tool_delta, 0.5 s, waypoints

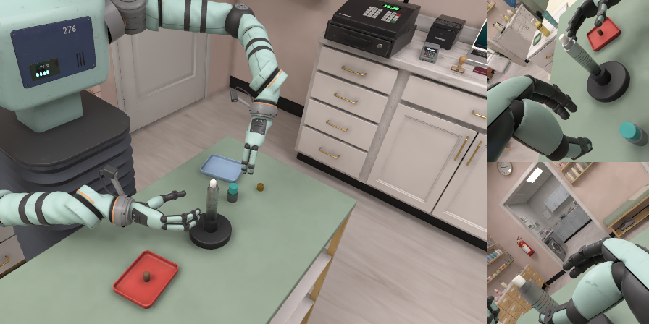R -60 542 552, 83 0 56, 56 0 -83, 52, tips 12 6 105, 18 72 105, 3 71 105. L 69 533 694, -1 100 -2, 13 2 99, 34, tips 13 -16 105, 20 -62 105, 6 -63 105. Base. Camera 664, 6 61 79, 99 -10 0

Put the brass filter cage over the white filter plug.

R500500500t500500500i500500500m500499500 L464566585498500487501t500500500i500500500m500499500 B500500500
